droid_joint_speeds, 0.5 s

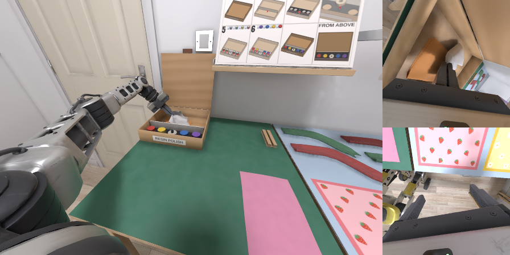R joints 118 78 -91 117 109 -111 5, 330 -341 167, 0 0 -100, 61 -79 0, 110. L joints 82 57 -70 36 114 -79 21, 578 493 60, 44 -46 -77, 56 -53 64, 2. Torso joints 273. Base. Head 34 32. Camera 114 50 368, 70 47 -53, 56 -83 0

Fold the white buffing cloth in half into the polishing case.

[0.00, 0.00, 0.00, 0.00, 0.00, 0.00, 0.00, 0.00, -0.02, -0.03, 0.03, -0.03, -0.09, -0.03, -0.60, 0.98, 0.000, 0.000, 0.000, 0.000, 0.00, 0.00]
